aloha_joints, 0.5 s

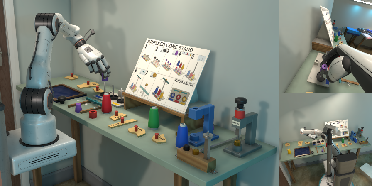R joints -45 28 81 -76 113 118, 593 272 936, 39 -7 -92, -11 -99 3, 21, tips 21 46 176, 34 87 177, 9 88 178, -15 61 80, -31 60 72. Torso joints 376. Base. Camera -618 -1506 1490, 61 74 -30, 77 -64 0
[-0.780, 0.486, 1.414, -1.335, 1.964, 2.052, 0.15, 0.021, 0.046, 0.176, 0.034, 0.087, 0.177, 0.009, 0.088, 0.178, -0.015, 0.061, 0.080, -0.031, 0.060, 0.072, 0.376, 0.000, 0.000, 0.000]

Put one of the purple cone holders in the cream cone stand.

[-0.779, 0.522, 1.394, -1.342, 1.982, 2.030, 0.04, 0.021, 0.056, 0.173, 0.033, 0.084, 0.176, 0.008, 0.082, 0.175, -0.015, 0.061, 0.079, -0.031, 0.060, 0.072, 0.376, 0.000, 0.000, 0.000]
